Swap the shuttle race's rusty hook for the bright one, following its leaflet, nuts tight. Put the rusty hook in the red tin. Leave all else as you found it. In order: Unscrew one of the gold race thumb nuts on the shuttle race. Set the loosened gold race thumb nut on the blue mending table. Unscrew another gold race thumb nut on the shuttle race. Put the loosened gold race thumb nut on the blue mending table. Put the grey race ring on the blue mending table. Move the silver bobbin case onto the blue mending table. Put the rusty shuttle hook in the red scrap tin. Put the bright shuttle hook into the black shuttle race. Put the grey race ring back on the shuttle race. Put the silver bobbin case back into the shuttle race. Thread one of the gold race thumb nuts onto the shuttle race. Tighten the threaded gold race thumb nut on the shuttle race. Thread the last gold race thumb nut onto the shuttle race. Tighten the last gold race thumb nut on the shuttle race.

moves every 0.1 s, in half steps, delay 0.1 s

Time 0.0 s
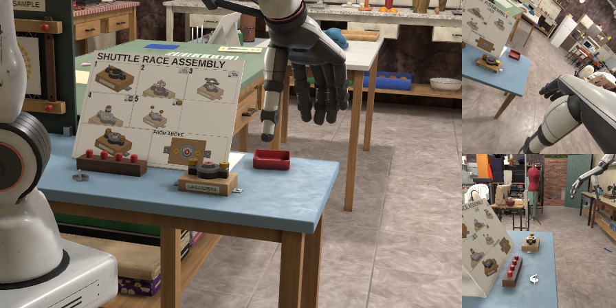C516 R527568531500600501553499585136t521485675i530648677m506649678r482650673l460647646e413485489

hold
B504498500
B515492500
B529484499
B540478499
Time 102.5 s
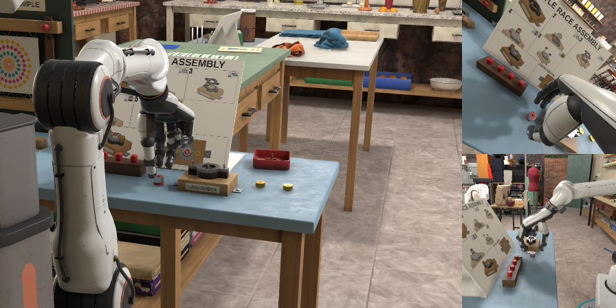C516 R460619627500600500526500596058t521527677i534606678m509606678r486557594l470556585e443552492

hold
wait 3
R501510501500502500500t500506500i500493500m500493500
R501522504t500512500i500488500m500489500
R500526503t500505499i500497499m500497499r500500499l500500499
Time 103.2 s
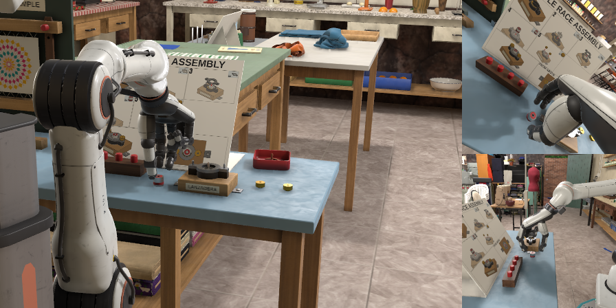C516 R460621628500600500527500596052t521529677i534602678m509602678r486557594l470556585e443552492

R500518500t500501500i500498500m500498500r500499500l500499500
R500512497t500503500i500497500m500497500r500499500
R501508499t500504500i500496500m500496500r500500499
Rt501510498i499494499m500494498r500501496l501501497
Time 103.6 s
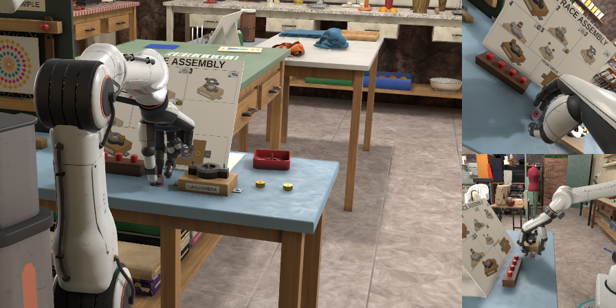C516 R460625628500600500527500596040t521535677i534596678m509596678r486556594l470555585e443552493

Rt500501500i500499500m500499500r500501500l500501500
Rt500504499i500497499m500497499r500501500l500501499
Rt499497501i500501500m500501501r500500502l500500502
Rt500500501i500498500m500498500
Rt500502501i500498501m500496501
Rt500504500i500497500
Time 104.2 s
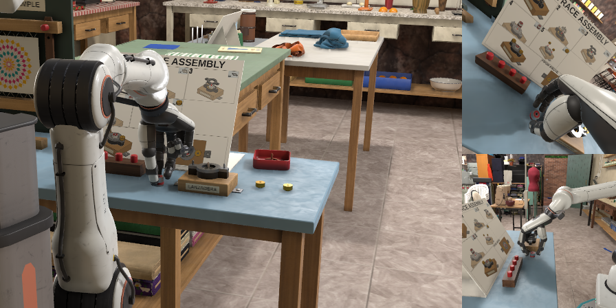C516 R460625628500600500527500596033t521539676i534593678m509593678r486557593l470556585e443552493

Rt500506500i500495500m500495500
Rt500505500i500495500m500494500
Rt500504500m500494500
Rt500505500i500495500m500495500
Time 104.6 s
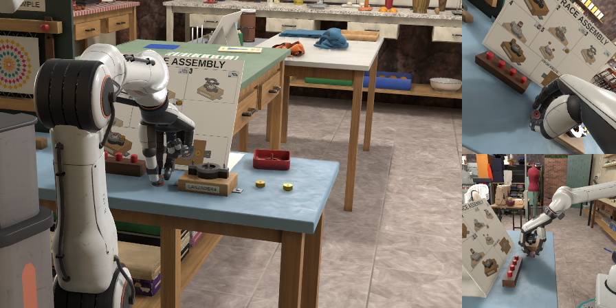C516 R460625628500600500527500596021t522545677i534588678m509587678r486557593l470556585e443552493

Rt500502500i500495500m500494500
Rt499500500i500494500m500500499
Rt500506498i499498499m500497498l500500499
Rt501513496i499497498m500495497r500500496l501500496
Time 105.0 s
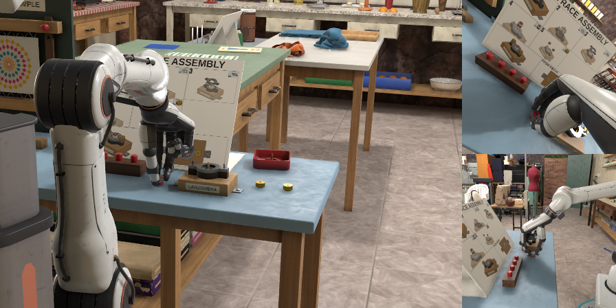C516 R460625628500600500527500596016t522545677i534583679m509582679r486557593l470556585e443552493

hold
R501496499r500500496l501501496
R501480499i499495498r500500496l501501496
R504458499r500500496
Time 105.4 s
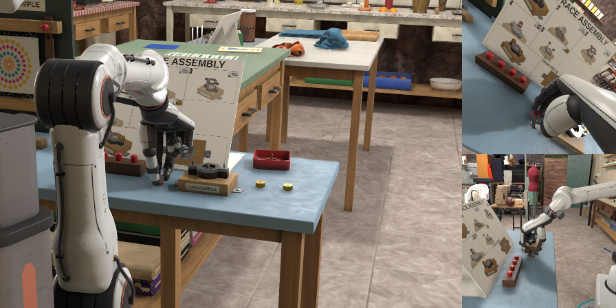C516 R460625628500600500527500596015t522548676i534584678m509583678r486557590l470556581e443552493

R517432498t501512497m500494498r500501496l500501497
R536418495r500501496l500501497
R561422493i499494499m499493498r499501496l500501497
R581440491t501514496i499493498m499492497r499501496l500501497
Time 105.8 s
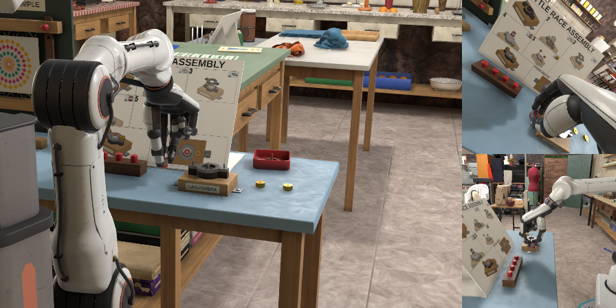C516 R464612628500600500527500596014t522548676i534584678m509583678r486558585l470558577e443552492

R592468491l500501497
R595494492t501515496r500502498
R574516492r500502498
R548528494
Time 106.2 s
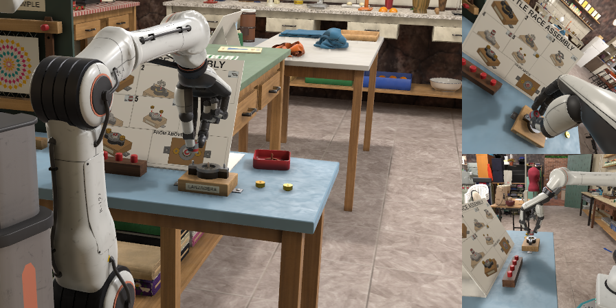C516 R483604626499600500527500596013t522548676i534584678m508582678r486559581l469559573e442551497

R521522497
hold
hold
hold
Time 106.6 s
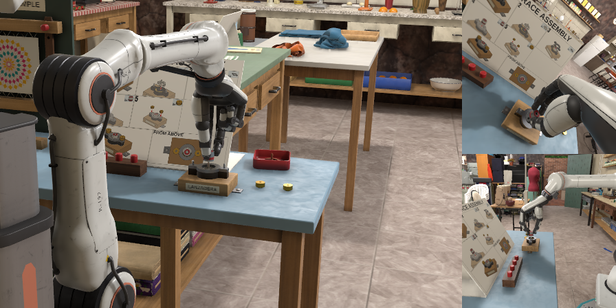C516 R490608625500600500527500596013t522549677i534584678m508582678r486560580l469559572e442551499

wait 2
R500500497
hold
R500502497
R501506499
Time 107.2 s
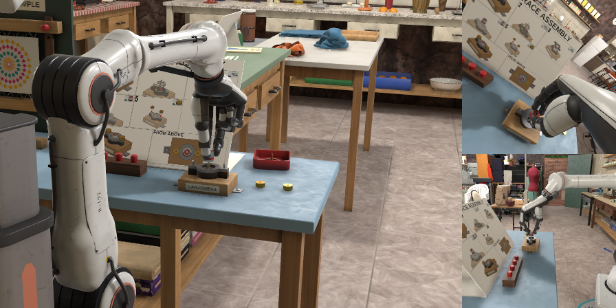C516 R490608625500600500527500596013t522549677i534584678m508582678r486560580l469559572e442551499

R500508500
R500508500
R500508497
R500510497
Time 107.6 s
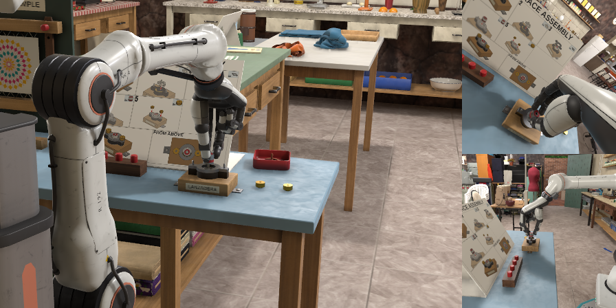C516 R490610625500600500527500596013t522549677i534584678m508582678r486560580l469559572e442551499

R501512499
R500514500
R500512500
R500506497
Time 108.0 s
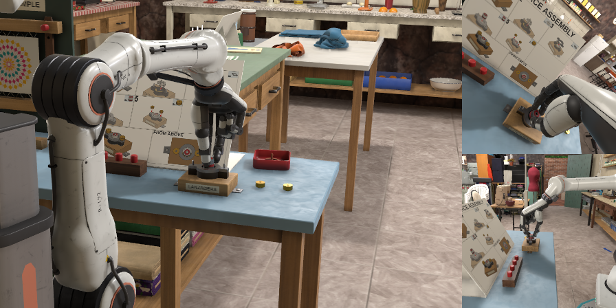C516 R490613625500600500527500596013t522549677i534584678m508582678r486560580l469559572e442551498

R500502497
hold
hold
R500500500500498500500t500507498i499496499m500496498
Rt501500500i500499500m500499500
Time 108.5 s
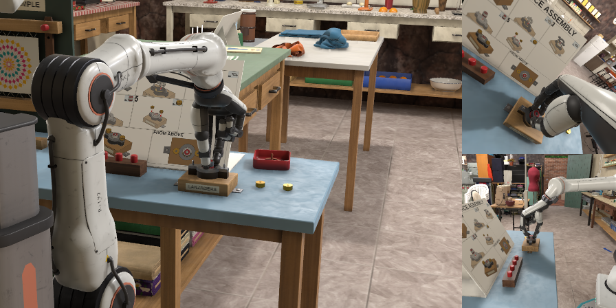C516 R490614625500600500527500596013t522549677i534584678m508582678r486560580l469559572e442551498

R501498499500498500500t500499500i500501500m500501500
R500496497t500498500i500502500m500502500
R500486497501498501500t500498500i500503500m500503500
R506474500501496501500t500498500i500503500m500503500
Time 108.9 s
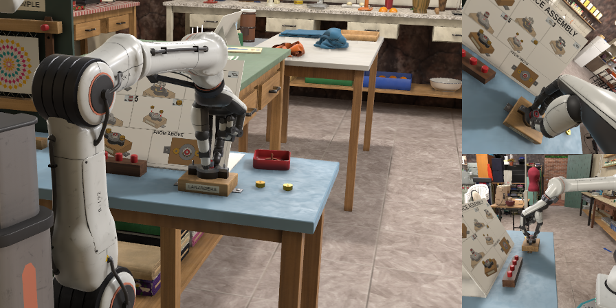C516 R490614625500600500526500597017t522546677i534586678m508584679r486560580l469559572e442551499

R534466504500486500500t500494500i500507500m500509500r500500504l500500503
R565470506500474500500i499505500r500498505l500498504
R589488508499470501500t499496500r500496507l501497509
R603508512500468500500r500498508
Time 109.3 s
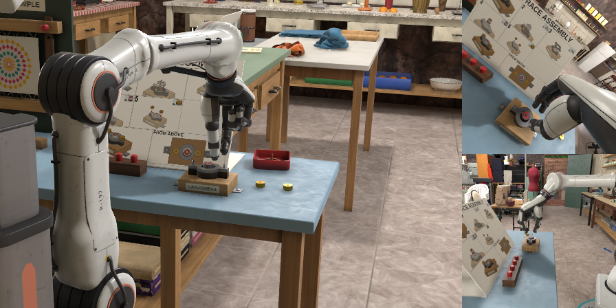C516 R497607626500600500515500599029t522541677i534592678m509592679r486559583l469558575e444551504

R596534513500470500500l500500505
R582552509500474500500m500499499r500501505l500500503
R555560504500480500500r500500503
R527552500500488500500r500500503
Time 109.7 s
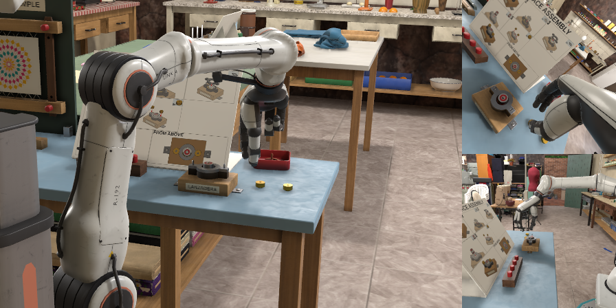C516 R517613629500600500491500600032t521540677i533592678m509593678r486557591l469556582e457553519

R509530498l501499501
R501510499
Rl501500501
hold
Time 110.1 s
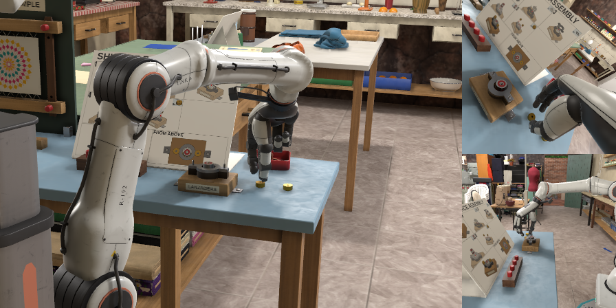C516 R521621629500600500486500599032t521540677i533592678m508593678r486557594l470555584e460554521

hold
hold
R499498499
hold
R499498499
R499498499
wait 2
R499510499t500501500i500499500m500499500
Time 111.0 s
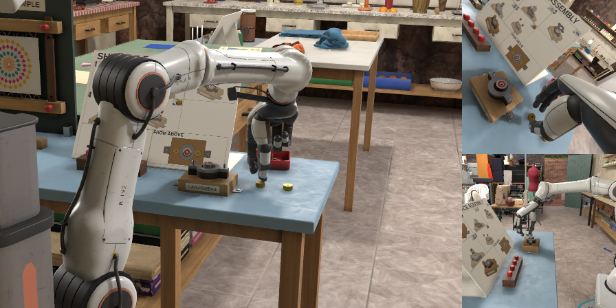C516 R520621629500600500486500599032t521540677i533592678m508593678r486557594l470556585e460554521

R499522496
R499524496501500501500t500501500
R499516499
R499510499
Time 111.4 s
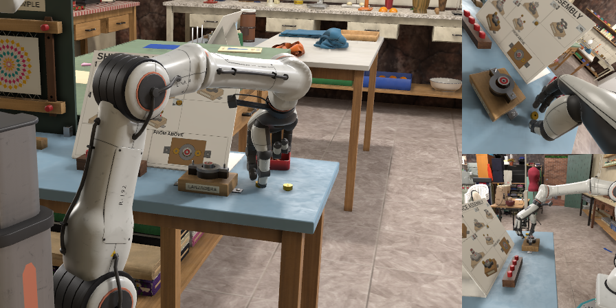C516 R520625629500600500486500599030t521541677i533592678m508592678r486557594l470556585e460554521

R499506499
hold
hold
R500500497t500503500i500497500m500498500
Rt500506500i500495500m500496500
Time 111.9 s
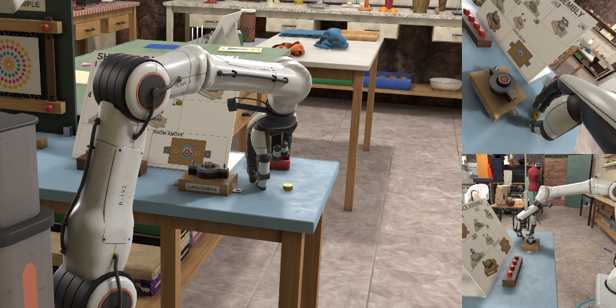C516 R520626629500600500486500599029t521541677i533592678m508592678r486557594l470556585e460554521

R500500500i500495500
Rt500506500i500494500m501496500
Rt500505500i500495500m501496500
Rt500505500i500494500m500496501
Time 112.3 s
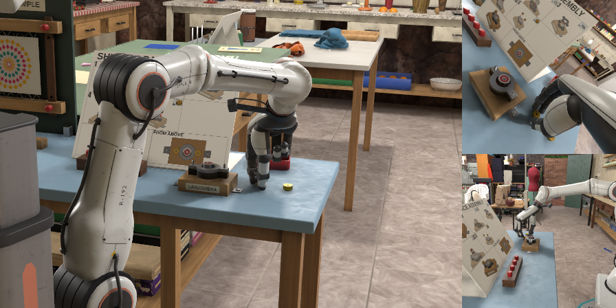C516 R520627629500600500486500599017t522548677i533585678m509587678r486557594l470556585e460554521

Rt500501499i500499499m500495500
Rt500506498i500497499m500498499r500500499l500500499
Rt501512496i499495498m500497497r500500496l500500497
Rt501515496i499494498m499496497l501500496
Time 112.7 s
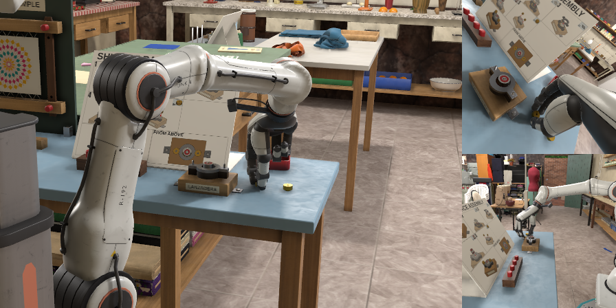C516 R520627629500600500486500599014t521549677i534583678m509585678r486557594l470556584e460554521

R500496497t501511497i499495498m499496498r500500496l501501496
R499480499500498500500t502510497m500495498r500500496l501501496
R496460498500496500500i498494498r500500496
R482436498500492500500m500495498r500501496l500501497
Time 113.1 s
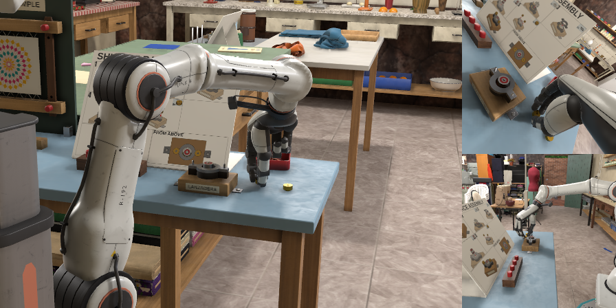C516 R520624629500600500485499599011t520552676i534583678m509585677r486557588l470557579e460554521

R463422496500488500500r500501496l500501497
R441426497500482500500t503510497i499493498r500501496l500501497
R421438496500478500500t503512497i499492498m500494498r499501496l500501497
R407456496499476501500t503513496r499501497l500501497
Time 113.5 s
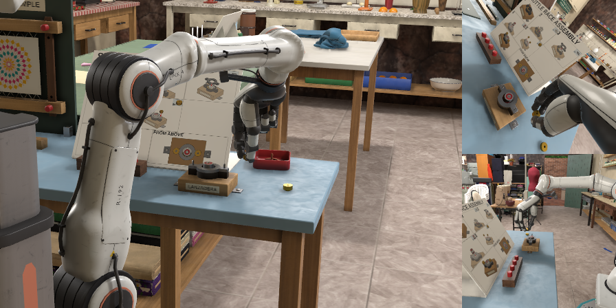C516 R510609629500600501475499597011t521551676i534583678m509584677r486558583l470558575e458553519

R401472496499474501500r499501497
R401494496499474501500i498492497r500502498l500501498
R408508494499476501500t503513496
R431522496500478503500
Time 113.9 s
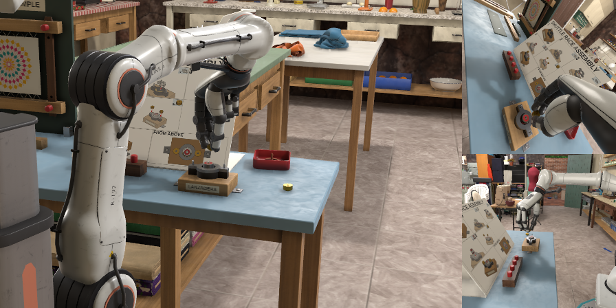C516 R489605628501600500457500590011t521552676i534582678m509584677r486559580l469559572e452552515

R455528498500482503500
R479522498
hold
hold
